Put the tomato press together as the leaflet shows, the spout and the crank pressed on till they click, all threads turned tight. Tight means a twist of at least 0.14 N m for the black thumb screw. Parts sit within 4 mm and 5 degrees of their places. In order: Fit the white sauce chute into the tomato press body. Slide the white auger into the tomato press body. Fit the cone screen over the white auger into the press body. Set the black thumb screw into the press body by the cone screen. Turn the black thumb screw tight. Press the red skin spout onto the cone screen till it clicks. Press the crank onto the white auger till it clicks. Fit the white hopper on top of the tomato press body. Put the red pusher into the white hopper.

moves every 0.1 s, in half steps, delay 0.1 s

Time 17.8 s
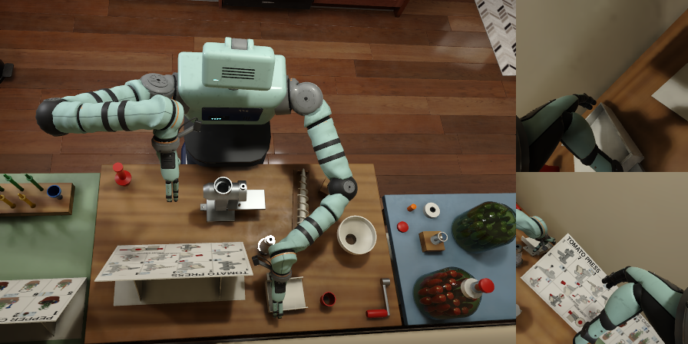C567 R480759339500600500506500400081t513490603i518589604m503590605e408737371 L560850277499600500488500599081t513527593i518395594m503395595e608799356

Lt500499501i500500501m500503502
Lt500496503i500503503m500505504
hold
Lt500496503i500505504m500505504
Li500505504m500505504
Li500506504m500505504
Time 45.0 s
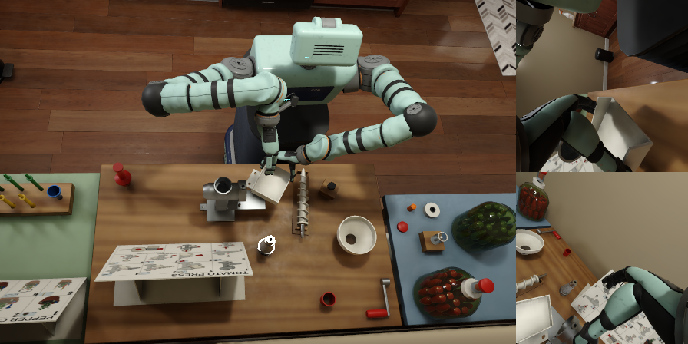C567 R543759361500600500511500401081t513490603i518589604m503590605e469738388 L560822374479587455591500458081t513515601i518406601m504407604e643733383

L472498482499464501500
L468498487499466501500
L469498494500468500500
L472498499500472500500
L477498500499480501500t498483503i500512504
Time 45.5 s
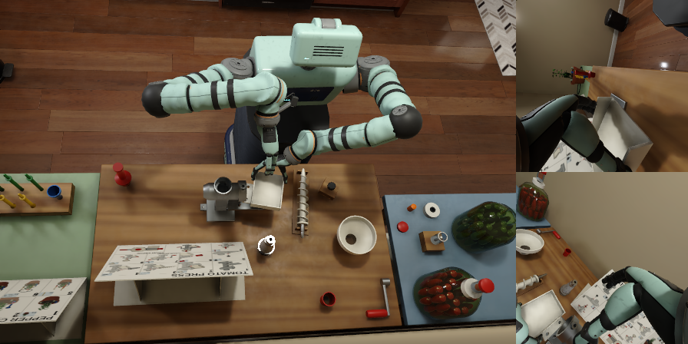C567 R542759361500600500511500401081t513490603i518589604m503590605e469738388 L552823368497587451600500493081t513515601i518406601m504407604e629735381

L486498500499486501500
L494496500499492501500
L499496501499496501500
Lt499485503i500514504m499513501
L500498503
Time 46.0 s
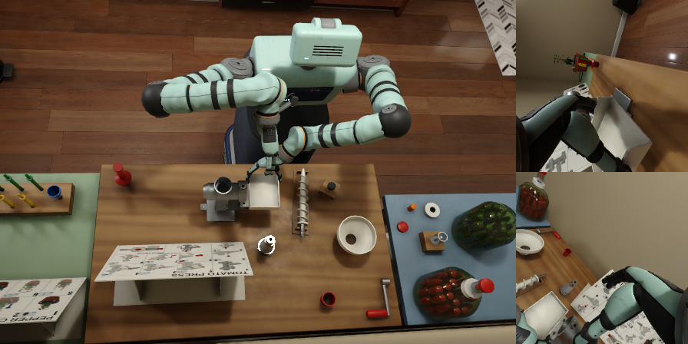C567 R543759361500600500511500401081t513490603i518589604m503590605e469738388 L549823368501587450600500504081t512514601i518405601m504406604e626735381

L500496503499498499500
L500496503
L500498503500498500500
L500498503
hold
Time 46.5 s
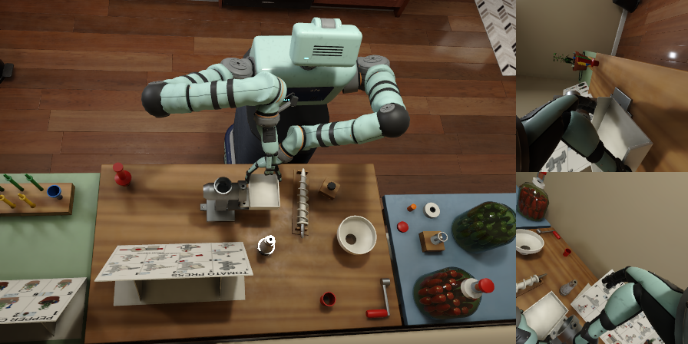C567 R542759361500600500511500401081t513490603i518589604m503590605e469738388 L548823368503587450600500505081t513515601i518406601m504407604e625735382

L501496501
hold
hold
L491498505499498501500
L483502508496496501500
L483506505
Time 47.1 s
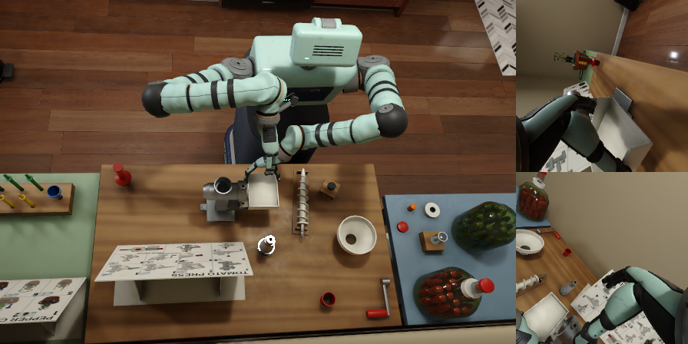C567 R543759361500600500511500401081t513490603i518589604m503590605e469738388 L547823368503586450600500506081t513515601i518406601m504407604e624735381

L489508503
L497510503
L501512501
L501512501
L503510503
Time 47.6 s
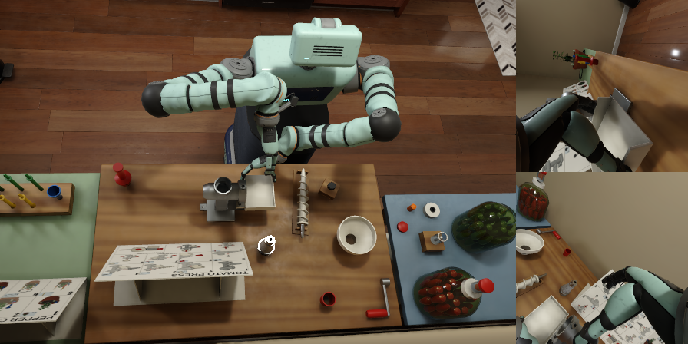C567 R543759361500600500511500401081t513490603i518589604m503590605e469738388 L544827368503586449600500507081t513515601i518406601m504407604e620740380

L503506503
L500502503
L500500503e497500500
Le496500501
hold
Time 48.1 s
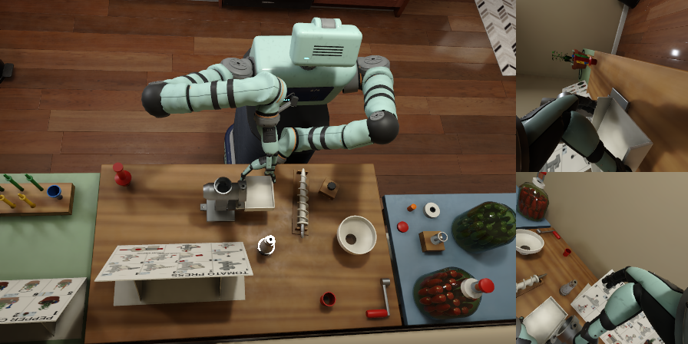C567 R543759361500600500511500401081t513490603i518589604m503590605e469738388 L544829369503586449600500507081t513515601i518406601m504407604e620741379

Lt498485504i501513504
Lt498489503i501509503m500509501
Lt499496501i500503501m500503500
Lt500499500i500499500m500499500
Lt500501499i499498499m500498499
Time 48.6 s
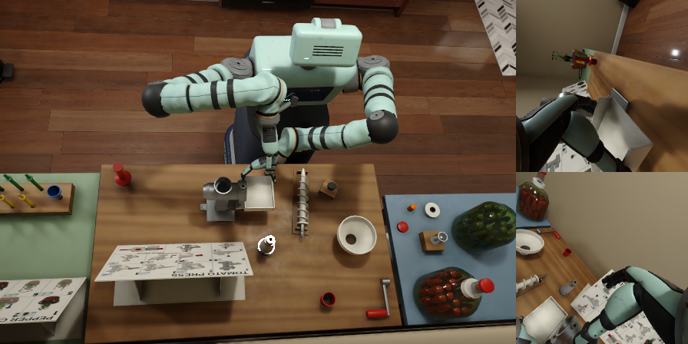C567 R543759361500600500511500401081t513490603i518589604m503590605e469738388 L544829368503586449600500507081t512516601i518406601m504407604e620741379

Lt500502499i500499499m500498499
Lt498502498i500499498m500498498
Lt500504498i500494496m500494496
Lt499506496i500492495m500493495
Lt499505497i500495497
Lt501503498i500499500
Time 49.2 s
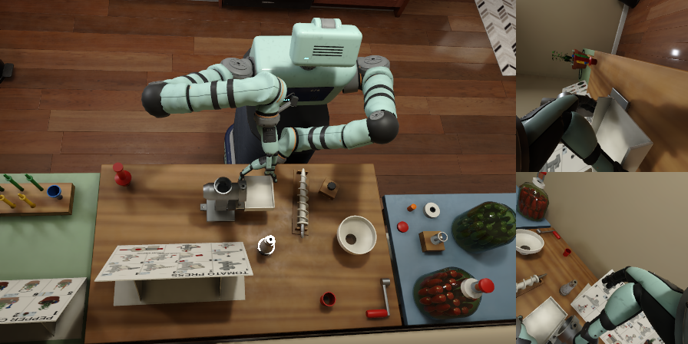C567 R542759361500600500511500401081t513490603i518589604m503590605e469738388 L544829369503586449600500507081t512521598i518399597m504400600e620741379

L503494503t501503498i500499500m500497498
L503476514i500499499m500498498
L501454527
L501440533504496501500i500499499
L505432531507488504500
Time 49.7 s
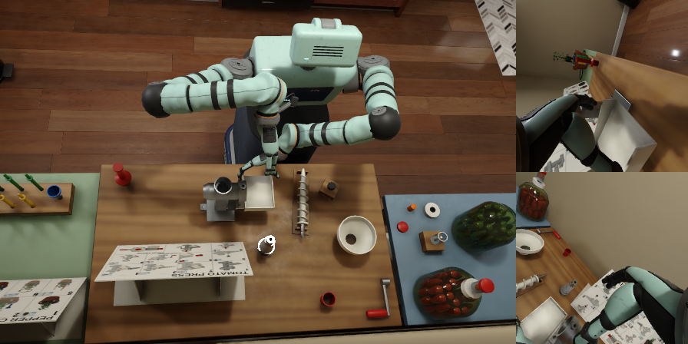C567 R543759361500600500511500401081t513490603i518589604m503590605e469738388 L544824371503586449600500507081t512525595i518397595m504396596e620736382

L517420520511480509500e527434540
L530410505515474513500e547430546
L543410492515472513500
L554420484517472512500
L570436477517472512500
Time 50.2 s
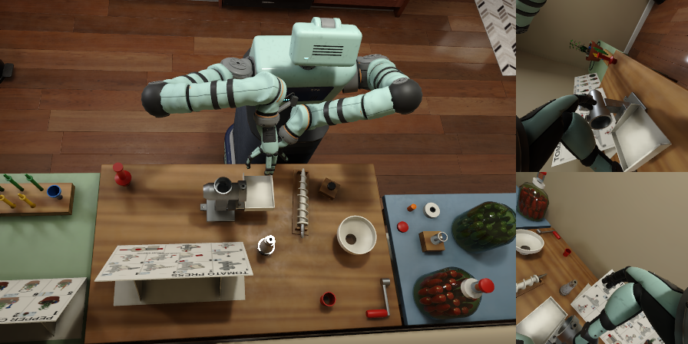C567 R542759361500600500511500401081t513490603i518589604m503590605e469738388 L550802374504591459596507526081t512526594i518396594m504396596e630719393

L584452472515470513500
L591468468517470512500
L594478468517472512500
L595486469517472512500
L597492468517470512500e581514533
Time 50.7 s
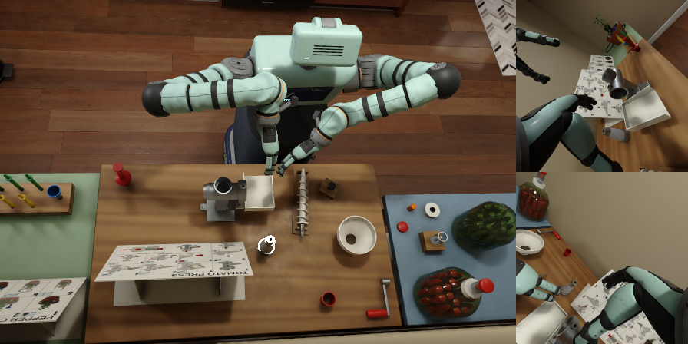C567 R543759361500600500511500401081t513490603i518589604m503590605e469738388 L575791366500597477582513555081t512526594i518396594m504396596e660716404

L597494468517470512500
L597496468515470510500
L597500468515470510500e577544526
L595500467515472510500e573548527
L597500468517472512500
